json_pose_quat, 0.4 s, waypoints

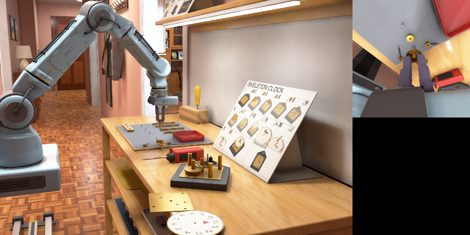R 581 136 112, 0 0 -100, 93 -36 0, 11. Base. Camera 171 -1255 387, 32 93 -19, 94 -33 0
{"arm": {"position": [0.581, 0.136, 0.112], "rotation": [0.002, 0.825, 0.565, 0.001], "gripper": 0.011}, "base": [0.000, 0.000, 0.000]}

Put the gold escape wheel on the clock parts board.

{"arm": {"position": [0.578, 0.175, 0.084], "rotation": [0.006, 0.825, 0.565, 0.000], "gripper": 0.000}}
